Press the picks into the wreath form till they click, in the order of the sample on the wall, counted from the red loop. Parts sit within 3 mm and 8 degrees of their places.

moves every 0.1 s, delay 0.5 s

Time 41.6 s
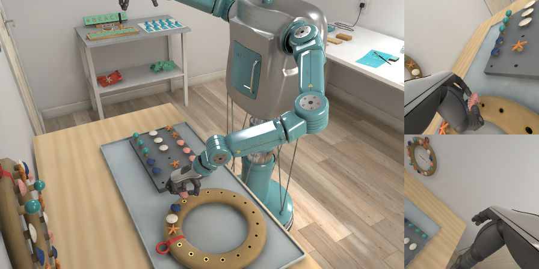C536 R445575557500600500410500457096t515488623i521606624m504606625e465571626 L485694434499600496600501492015t518473607i518432608m507455563e576622442

L503512500
L503511500
L503511500500500499500
hold
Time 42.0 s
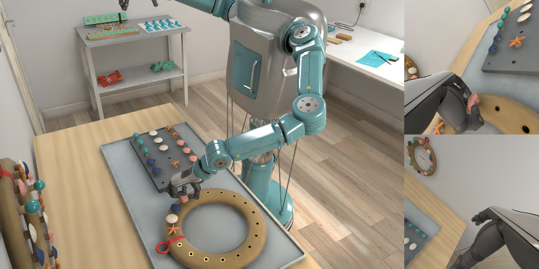C536 R445575557500600500410500457096t515488623i521606624m504606625e465571626 L485698434499600496600501492014t517473607i517432608m507456564e575624443

hold
L501506500t500498500i500503500e498498499
L500502500t500499500i500501500
L500501500t500501500i500499500
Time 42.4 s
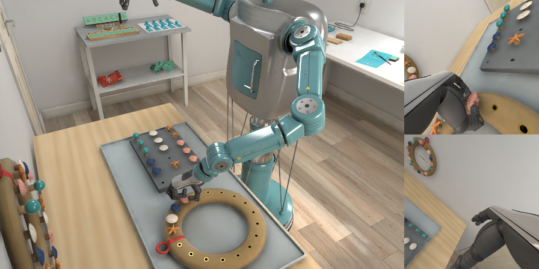C536 R446575558500600500410500457096t515488623i521606624m504606625e465571626 L485699434498600496600502493015t517473605i517432607m507456565e575624443

L500500500t500502500
Lt500503500i500497500
Lt500503500i500497500
L500497500t499504500i499497500m500501502
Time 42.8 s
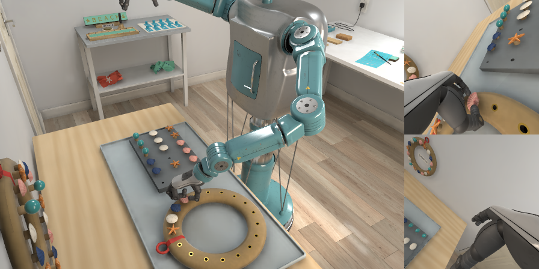C536 R445575558500600500410500457096t515488623i521606624m504606625e465571626 L485699434498600496600501492015t517473605i517432607m507456565e575623443

L500494500t499503501i499498501m500501505
L498489502500499500500m500500506
L496485507500497500500t500501501i500499501m500500506
L490486517501493500500m500500505
L484489526501489500500t500501500
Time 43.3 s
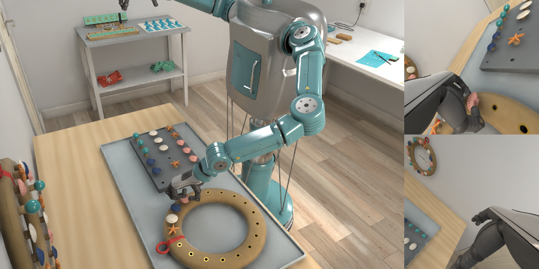C536 R445575557500600500410500457096t515488623i521606624m504606625e465571626 L485699434499600496600501492019t517476605i517429607m507456565e575623443

L477493535501486500500
L474497540501484501500
L473500542500483501500
L473500542500483501500
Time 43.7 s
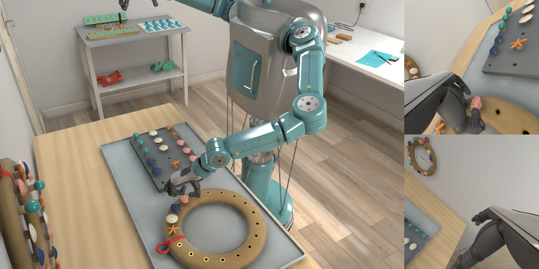C536 R445575557500600500410500457096t515488623i521606624m504606625e465571625 L484694436499600496600501496022t516479606i517427608m507456572e575621442

L473500542501484501500
L473500541501484501500e465513524
L474500542500484500500e463511528
L474500542500484500500e462511533
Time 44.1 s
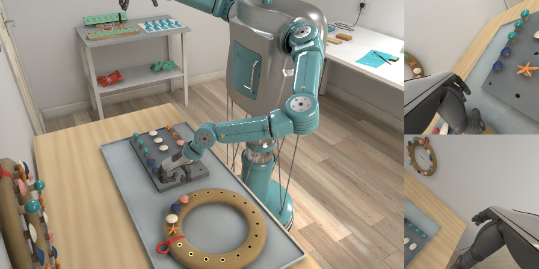C536 R445575557500600500410500457096t515488623i521606624m504606625e465571625 L474692451499600497599501517023t517480606i517427608m507457574e566626446

L474500542501484501500e463509537
L474500541501484501500e464506540
L476500538500486500500e467503540
L480501532500488500500
